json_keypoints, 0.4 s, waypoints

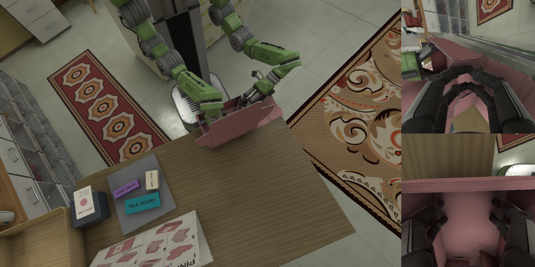R 606 -65 897, 0 0 -100, -100 -2 0, 88, tips 18 -52 147, 18 52 147, -18 51 146, -18 -51 147. L 564 103 919, 14 -80 -58, -9 57 -81, 0, tips 18 3 145, 18 -7 145, -18 -5 145, -18 5 145. Base. Camera 966 -162 1771, -39 3 -92, 37 92 -13
{"right": {"points": [605.6, -65.1, 1017.5, 660.0, -64.2, 897.7, 552.1, -66.0, 897.3], "thumb": [18.3, -52.1, 146.7], "index": [18.4, 51.8, 146.6], "middle": [-18.4, 50.8, 146.4], "ring": [-18.4, -50.8, 146.9]}, "left": {"points": [546.9, 198.8, 988.6, 563.2, 108.3, 910.8, 565.0, 96.9, 927.1], "thumb": [18.1, 3.0, 145.0], "index": [18.4, -6.8, 145.2], "middle": [-18.4, -4.8, 144.9], "ring": [-18.4, 4.9, 144.8]}, "base": [0.0, 0.0, 0.000]}

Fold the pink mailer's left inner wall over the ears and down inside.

{"right": {"points": [605.2, -64.5, 1003.7, 657.8, -64.3, 883.4, 551.2, -65.1, 884.0], "thumb": [18.3, -51.7, 146.7], "index": [18.4, 50.7, 147.7], "middle": [-18.4, 49.2, 146.6], "ring": [-18.4, -47.4, 148.0]}, "left": {"points": [536.7, 303.0, 982.4, 565.3, 206.4, 916.5, 567.8, 197.2, 934.1], "thumb": [18.2, -19.8, 131.1], "index": [18.4, 26.2, 123.4], "middle": [-18.4, 29.0, 122.0], "ring": [-18.4, -29.0, 121.9]}}
